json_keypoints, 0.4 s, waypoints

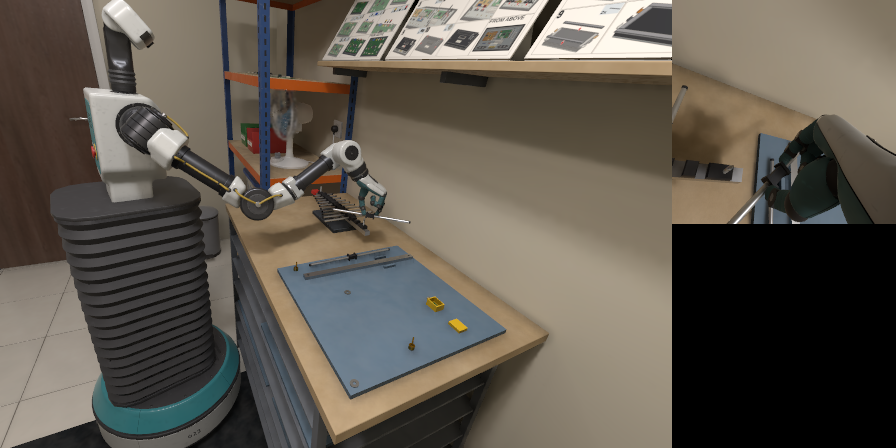R 598 -476 145, -1 0 -100, 83 -56 0, 16, tips 16 25 125, 15 68 125, 6 44 66, -10 42 59, -21 41 53. Base. Camera -132 -1132 542, 60 68 -42, 77 -63 9
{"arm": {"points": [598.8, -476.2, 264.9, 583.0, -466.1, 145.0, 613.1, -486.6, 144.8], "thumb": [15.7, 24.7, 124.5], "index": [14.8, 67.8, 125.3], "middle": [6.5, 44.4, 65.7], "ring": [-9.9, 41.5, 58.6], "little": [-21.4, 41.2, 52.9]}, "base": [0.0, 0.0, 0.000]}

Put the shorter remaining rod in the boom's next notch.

{"arm": {"points": [623.7, -397.6, 259.7, 613.5, -396.3, 139.7, 634.5, -398.1, 139.7], "thumb": [16.5, 30.9, 123.5], "index": [15.5, 62.1, 124.2], "middle": [6.4, 44.5, 66.0], "ring": [-10.1, 41.5, 58.7], "little": [-20.9, 41.2, 52.9]}, "base": [-0.1, -0.1, 0.000]}
